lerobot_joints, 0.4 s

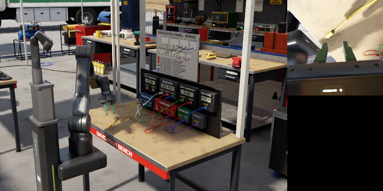R joints -49 33 94 -14 79 158, 388 200 86, -10 -49 -87, 98 -21 1, 37. Torso joints 339. Base. Camera -794 -1802 878, 57 77 -28, 81 -59 0
{"j1.pos": -49.1, "j2.pos": 33.5, "j3.pos": 93.8, "j4.pos": -14.3, "j5.pos": 79.5, "j6.pos": 157.6, "grip.pos": 33, "t1.pos": 339.2, "forward.pos": 0.0, "left.pos": 0.0, "turn_left.pos": 0.0}

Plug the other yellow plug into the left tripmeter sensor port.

{"j1.pos": -47.2, "j2.pos": 34.6, "j3.pos": 95.9, "j4.pos": -10.2, "j5.pos": 77.6, "j6.pos": 164.6, "grip.pos": 33, "t1.pos": 339.3, "forward.pos": 0.1, "left.pos": 0.0, "turn_left.pos": 0.0}
